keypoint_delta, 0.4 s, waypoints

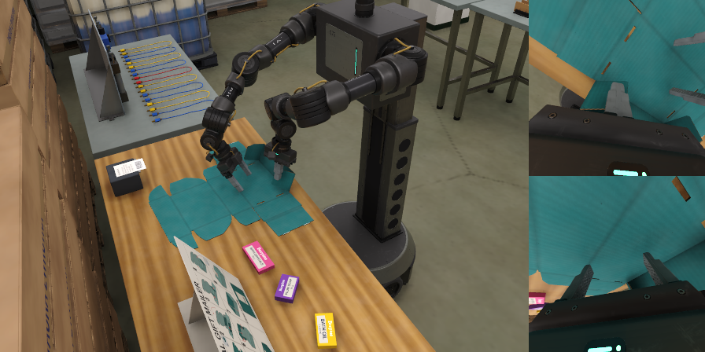R -153 1085 1350, 47 87 -14, 28 0 96, 89. L -24 1049 1320, -14 99 -8, -79 -7 61, 0. Base. Camera 1117, -4 62 78, 100 7 0

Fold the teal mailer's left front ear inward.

R470477527495509493431528542 L475454461476499536532504478 B500500500
